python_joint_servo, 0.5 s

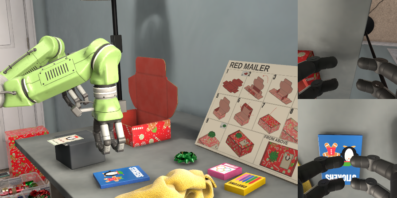R joints 31 -23 85 50 58 -145 -54, 424 -398 831, 1 1 -100, 15 99 1, 8, tips 18 -12 131, 18 12 130, -18 12 131, -18 -12 130. L joints -12 -14 58 80 41 -129 -31, 541 123 854, 36 2 -93, -5 100 0, 27, tips 18 21 130, 18 -22 130, -18 -21 131, -18 21 131. Torso joints 623. Base. Camera 7 -1347 1169, 49 85 -19, 86 -50 -5
right.servo_j([0.535, -0.407, 1.475, 0.878, 1.016, -2.524, -0.950])
right.gripper.move(0.008)
right.move_thumb(0.018, -0.012, 0.131)
right.move_index(0.018, 0.012, 0.130)
right.move_middle(-0.018, 0.012, 0.131)
right.move_ring(-0.018, -0.012, 0.130)
left.servo_j([-0.210, -0.239, 1.006, 1.390, 0.715, -2.252, -0.537])
left.gripper.move(0.027)
left.move_thumb(0.018, 0.021, 0.130)
left.move_index(0.018, -0.022, 0.130)
left.move_middle(-0.018, -0.021, 0.131)
left.move_ring(-0.018, 0.021, 0.131)
torso.move(0.623)
base.move(0.000, 0.000, 0.000)

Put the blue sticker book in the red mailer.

right.servo_j([0.555, -0.413, 1.470, 0.881, 0.993, -2.516, -0.933])
right.move_ring(-0.018, -0.011, 0.130)
left.servo_j([-0.211, -0.239, 1.005, 1.390, 0.712, -2.251, -0.537])
left.move_middle(-0.018, -0.021, 0.130)
left.move_ring(-0.018, 0.021, 0.130)
